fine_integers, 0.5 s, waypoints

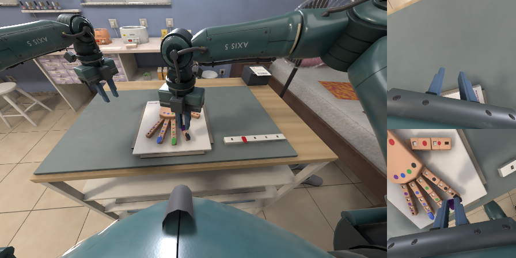R 416 0 88, -1 0 -100, -33 -94 0, 13. L 583 274 98, 0 0 -100, 85 -53 0, 30. Base. Head -4 45. Camera 110 -6 376, 70 -5 -71, -8 -100 0
41575,31,8756,-30943,5301,117,1276,58266,27444,9810,27466,15216,23,3026,0,0,0,-771,7928

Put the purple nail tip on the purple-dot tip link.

42468,11360,8318,-30486,7126,33,0,58281,27466,9807,27462,15232,15,3026,5,10,-2,-754,7918
